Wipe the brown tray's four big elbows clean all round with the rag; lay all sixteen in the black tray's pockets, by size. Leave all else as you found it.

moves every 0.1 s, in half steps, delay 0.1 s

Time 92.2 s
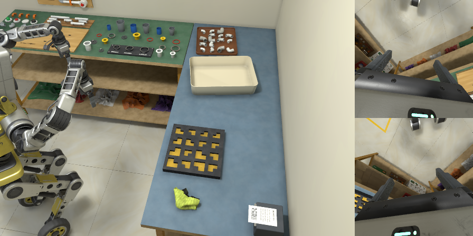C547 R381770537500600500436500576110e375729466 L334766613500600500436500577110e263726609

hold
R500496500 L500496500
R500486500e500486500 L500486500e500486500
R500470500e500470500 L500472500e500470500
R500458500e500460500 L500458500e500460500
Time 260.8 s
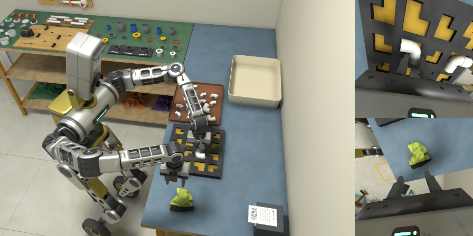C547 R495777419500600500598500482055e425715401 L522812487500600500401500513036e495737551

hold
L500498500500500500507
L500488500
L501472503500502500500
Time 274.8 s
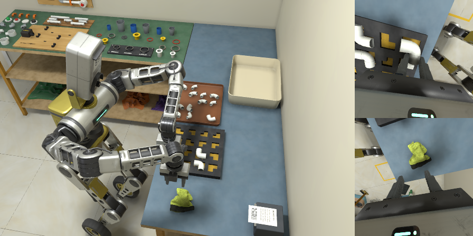C547 R495777419500600500598500482055e425715401 L486804475500600500401500514026e494730544

L502534501
L502534501
L500524500
L498514499e500500493
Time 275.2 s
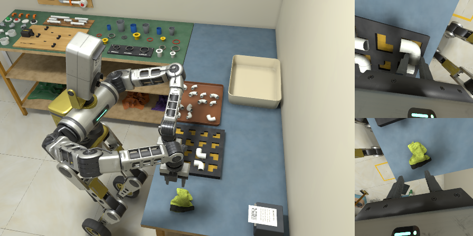C547 R495777419500600500598500482055e425715401 L487811475500600500401500514026e494733543

L500506500
L502502501500500500510
L502502501500500500508
hold
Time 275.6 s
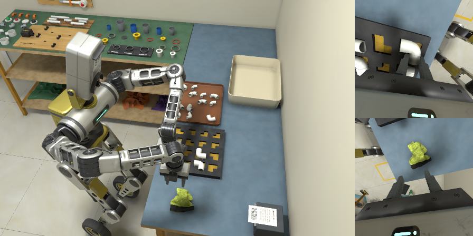C547 R495777419500600500598500482055e425715401 L487812475500600500401500514035e494733543

hold
L500498500
L500486500
L501472503
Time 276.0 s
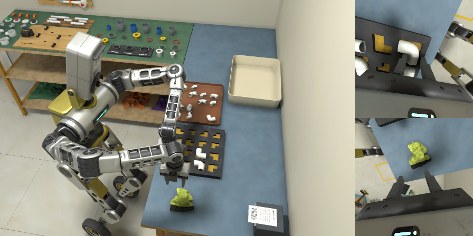C547 R495777419500600500598500482055e425715401 L487812475500600500401500514034e494732543

L509454515500498500503
L522444533502494501500
L541460563502490501500
L560484589500486500500
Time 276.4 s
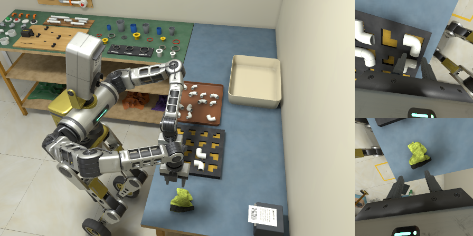C547 R495777418500600500598500482055e425715401 L490802480500600500401500512037e493728552

L569498601500484500500
L568500603500484500500e477508591
L569500601501486498500e473508582
L569500601501486498500e472510572
